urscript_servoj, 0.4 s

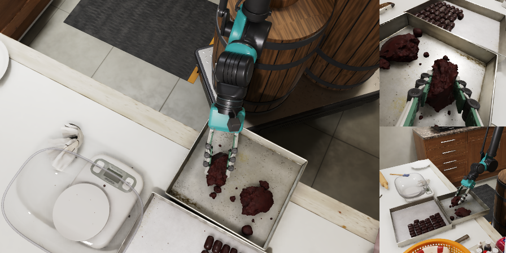R joints -52 33 163 14 41 162, 583 500 773, 35 69 -64, 89 -45 0, 39. Camera 726 726 1713, -11 -35 -93, -96 29 0
servoj([-0.9034, 0.5786, 2.8407, 0.2418, 0.7120, 2.8290])
rq_move(170)

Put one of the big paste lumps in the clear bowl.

servoj([-0.9060, 0.5564, 2.8138, 0.2310, 0.7192, 2.8363])
rq_move(193)
